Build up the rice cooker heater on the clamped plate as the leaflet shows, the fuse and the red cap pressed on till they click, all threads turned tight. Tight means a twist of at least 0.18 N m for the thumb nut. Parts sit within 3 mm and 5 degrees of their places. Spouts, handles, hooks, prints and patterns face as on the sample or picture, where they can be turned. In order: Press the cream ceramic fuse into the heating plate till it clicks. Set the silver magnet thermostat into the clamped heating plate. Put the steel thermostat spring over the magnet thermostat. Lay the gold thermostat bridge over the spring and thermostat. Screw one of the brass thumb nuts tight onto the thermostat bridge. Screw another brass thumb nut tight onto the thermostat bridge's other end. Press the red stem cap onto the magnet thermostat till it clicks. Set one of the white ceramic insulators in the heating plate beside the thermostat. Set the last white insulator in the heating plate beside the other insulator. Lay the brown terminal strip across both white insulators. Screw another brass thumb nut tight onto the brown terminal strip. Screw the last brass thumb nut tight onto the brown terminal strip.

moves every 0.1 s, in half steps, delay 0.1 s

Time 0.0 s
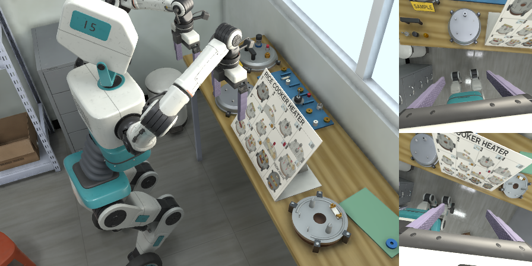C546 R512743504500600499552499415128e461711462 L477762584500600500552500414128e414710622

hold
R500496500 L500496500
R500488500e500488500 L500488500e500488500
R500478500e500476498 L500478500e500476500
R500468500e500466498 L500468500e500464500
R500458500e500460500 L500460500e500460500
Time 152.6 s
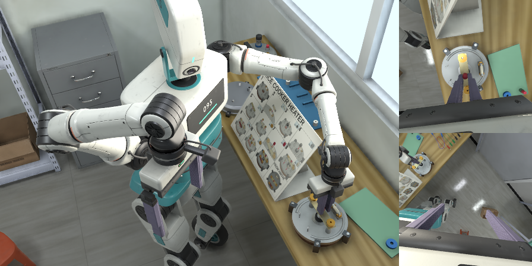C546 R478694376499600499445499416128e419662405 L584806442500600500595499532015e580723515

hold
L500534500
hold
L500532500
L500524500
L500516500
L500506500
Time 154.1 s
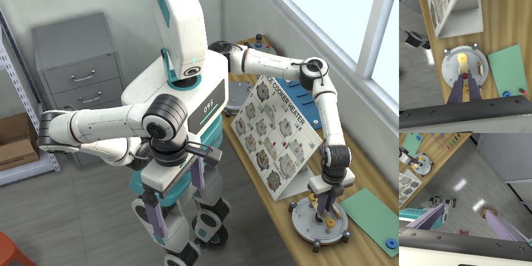C546 R479695376499600500445499416128e419662405 L584805442500600500595500532015e580723516

hold
hold
hold
hold
L500486500500500500510
L502472505
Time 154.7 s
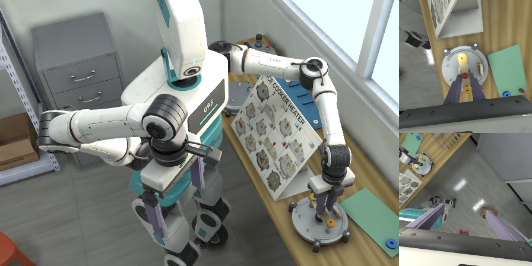C546 R479695376499600500445499416128e419662405 L584804442500600500595500532025e580722516

L522468527
L545474552
L563480567
L567488575
L567492579
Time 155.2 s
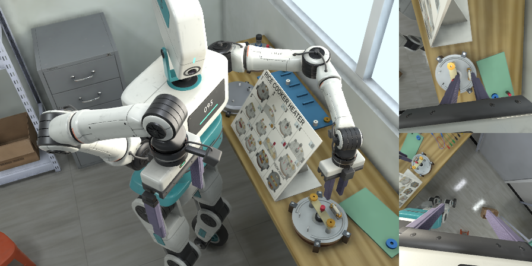C546 R479695376499600500445499416128e419662405 L597797456500600500595500532035e584719529

L566496581
L563498584
L556500588
L546500591
L538502595
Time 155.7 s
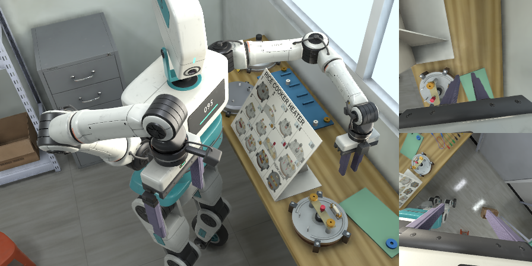C546 R479695376499600500445499416128e419662405 L613797480500600500595500532035e586719549

L531504598e491498579
L521506601e485498582
L510508603e481502582
L501510603e473502586
L493510602
